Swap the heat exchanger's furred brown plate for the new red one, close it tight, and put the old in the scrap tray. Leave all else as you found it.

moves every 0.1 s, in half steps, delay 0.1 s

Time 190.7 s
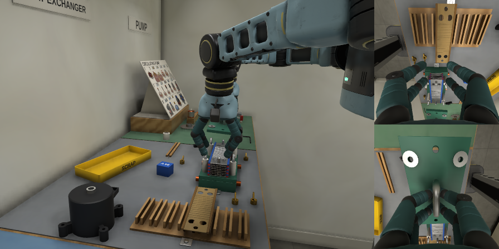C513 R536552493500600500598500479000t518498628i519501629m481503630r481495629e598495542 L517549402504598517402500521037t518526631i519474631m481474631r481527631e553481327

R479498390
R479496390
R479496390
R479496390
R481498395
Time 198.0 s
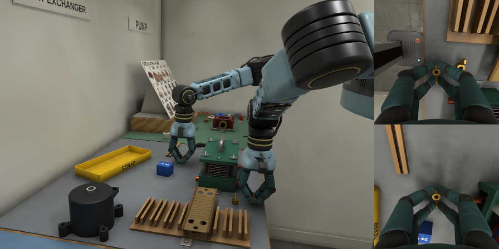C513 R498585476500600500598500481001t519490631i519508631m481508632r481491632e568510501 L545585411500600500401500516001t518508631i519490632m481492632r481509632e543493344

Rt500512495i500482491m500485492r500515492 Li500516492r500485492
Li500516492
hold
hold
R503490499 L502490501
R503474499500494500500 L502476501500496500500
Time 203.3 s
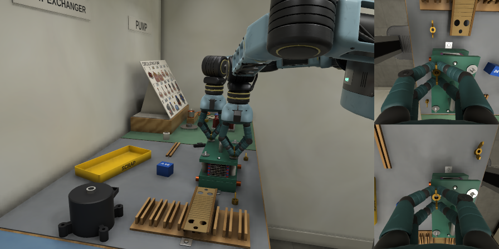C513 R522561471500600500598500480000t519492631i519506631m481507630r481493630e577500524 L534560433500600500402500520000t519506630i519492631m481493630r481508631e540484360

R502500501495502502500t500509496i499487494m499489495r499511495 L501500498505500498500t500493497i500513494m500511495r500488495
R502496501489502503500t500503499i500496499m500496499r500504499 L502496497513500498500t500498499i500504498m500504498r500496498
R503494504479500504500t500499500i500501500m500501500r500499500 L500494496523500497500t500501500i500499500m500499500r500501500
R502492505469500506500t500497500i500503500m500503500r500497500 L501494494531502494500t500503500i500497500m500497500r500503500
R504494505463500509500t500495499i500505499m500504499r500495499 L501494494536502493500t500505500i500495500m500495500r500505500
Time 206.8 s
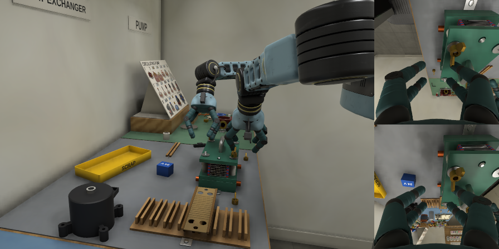C513 R511559463490587451598499479048t519471631i519535632m481529631r481472631e584507529 L544559441510587549402500521044t518532631i519472631m481472631r481528631e545493340

R480498532i500493499 L527498465t500496500
R494498543i500492499 L511498456t500495500
R509500549i500492499 L495500451
R525500546i500493499 L479502456
R537502539 L468502464
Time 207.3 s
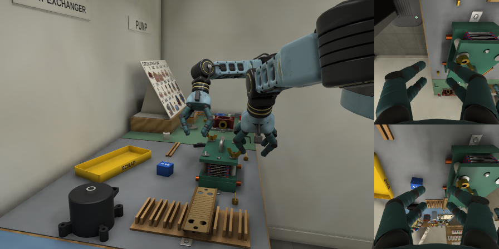C513 R508558471489587451598500479040t519471631i519528631m481529631r481472631e584507529 L547558433510586549402500521039t518527631i519472631m481472631r481528631e548493333

R544502524 L459502475e507494488
R547502510 L458500490e499496502
R543500492i500503501 L459500507t501502500
R536498477i500505501 L467498523
R522498464i500506501 L480498535t501504500
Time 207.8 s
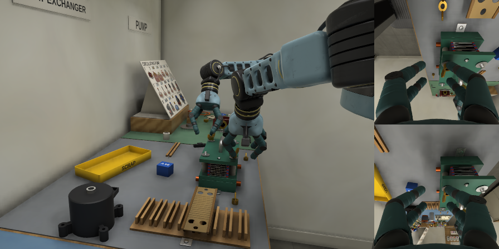C513 R517559474489587451598501479035t519471631i519523630m481529631r481472631e591507535 L538559430511586549402500521037t519525631i519472631m481472631r481528631e550492330

R509498455i500507501 L494498543
R492500452i500508502 L513500546t500505501
R478500453i500508502 L527500542t499504501
R466498463i500505501 L539500533
R462498474 L543500522
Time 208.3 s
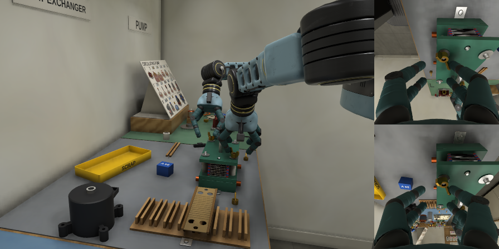C513 R516559465490587451598500479044t519471631i519532632m481529631r481472631e588508533 L539559439511587549402500521043t519531632i519472631m481472631r481528631e546493338

R473498487i500499500 L533498511t499499500
R488498493i500496499 L519498504t499497499
Ri500495499
Ri500494499 Lt500496499
Ri500493499
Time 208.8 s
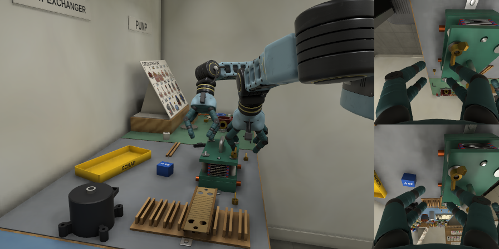C513 R512559463489587451598500479046t519471631i519533632m481529631r481472631e584508529 L544559441511587549402500521043t518531631i519472631m481472631r481528631e545492340

Ri500493499 Lt501496500
R496498503i500493499 L507500495
R483498509i500494499 L519500490t500496500
R476498519i500494499 L529500482
R477500528 L528500470
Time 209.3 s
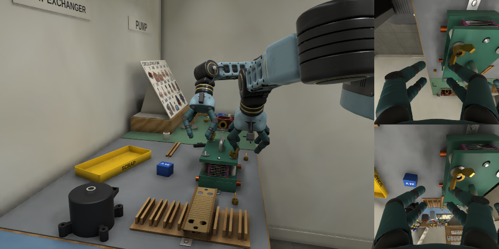C513 R510559464489587451598500479041t519471631i519529631m481529631r481472631e583508528 L545559440511586549402500521040t518528631i519472631m481472631r481528631e545492339

R487500539 L517500461
R504500546 L501500453
R520500546 L487500454t501499499e520494461
R532502541i500498500 L472500459
R541502530 L461500471t501501500
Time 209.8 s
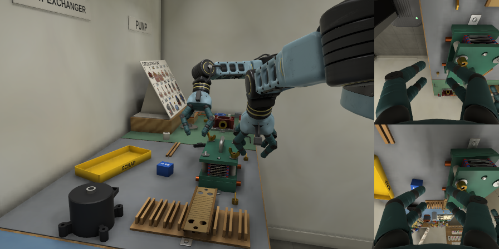C513 R509559472489587451598500479036t519471631i519524630m481529631r481472631e585508530 L546559431510586549402500521037t518525631i519472631m481472631r481528631e549492332

R544500516i500502501 L456502484t501502500
R545498498i500504501 L459500500t501503501
R539498480i500506501 L465500517t500504501
R529500466i500507501 L478498531t500505501
R515500458i500508501 L491500541
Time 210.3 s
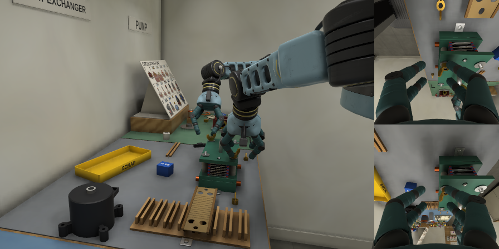C513 R518559473489587451598501479035t519471631i519523630m481529631r481472631e592507536 L538559430511586549402501521038t519526631i519472631m481472631r481528631e550492331

R499500453i500509501 L507498545t499505501
R484500452i500509501 L520500546
R471498458i500506501 L533498539t499502500
R462498470 L543500526
R458498485 L546500512t500498500
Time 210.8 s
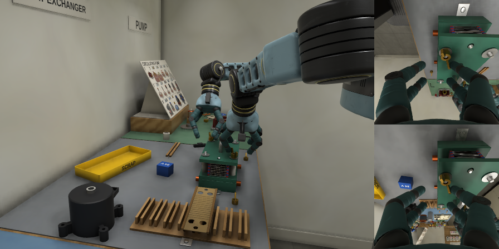C513 R515559464490587451598500479046t519471631i519534632m481529631r481472631e587508532 L540559440511587549402500521044t519532632i519472631m481472631r481528631e545492339

R460498503i500497500 L546500496t500497500
R467498518i500494500 L539500480t500496499
R480498532i500493499 L529500466t500495499e512494470
R493500542i500492499 L513500457
R508500548i500492499 L497498452t500496500
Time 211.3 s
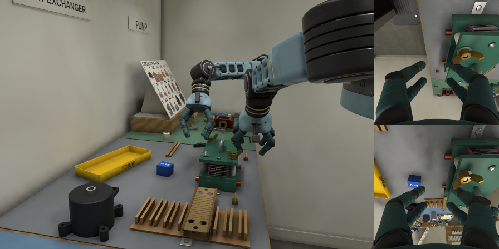C513 R508559466490587451598500479045t519471631i519533632m481529631r481472631e582508527 L548559437510586549402500521042t518530631i519472631m481472631r481528631e546492337

R522500547i500493499 L482500455
R535502540i500495499 L469502462
R544502527 L460502473
R548502513 L457502487t501502500
R544500495i500503501 L459500504
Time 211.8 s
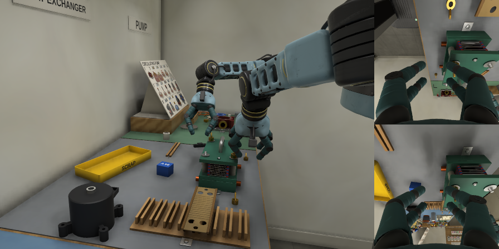C513 R513559475489587451598500478034t519471631i519522630m481529631r481472631e588508533 L542559429511586549402500521037t518525631i519472631m481472631r481528631e550492329

R536500477i500506501 L468498521t500504500
R525498464i500507502 L479498534t500505501
R509498455i500509502 L493498542
R495498451i500509502 L509498546t500506501
R479500452i500511502 L526500544t499505501
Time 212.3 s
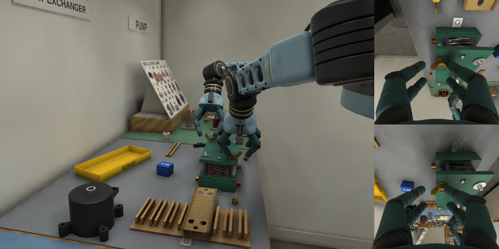C513 R519559470489587452598500479036t519471631i519524630m481529631r481472631e591508535 L537559435511587549402501521039t519527631i519472631m481472631r481528631e547492334

R477500464504496500500i500508501 L530500533497496501500
R486500483513488501500 L519500515488488500500e489478533
R499500497521480503500i500497500 L505500498479480500500
R509500509526474503500i500492500 L498502492473474499500t499494499
R511500513529472502500i500490499 L495502488471472498500t500493499
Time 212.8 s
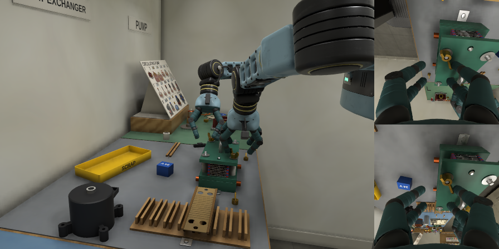C513 R516560465493591458599502487050t519471631i519538632m481529631r481472631e585508530 L539560439507590542401502513046t518534632i519472631m481472631r481528631e544489342

R514502512529472502500i500490499 L492502489470472499500t500494499
R513502510529472502500i500495499 L491502488470472499500t500495499
R515502511529472502500 L492504486470472499500
R514502512530472501500i500497499 L490504485471472498500
R515502511530472501500i500499500e479478481 L489502487471472498500
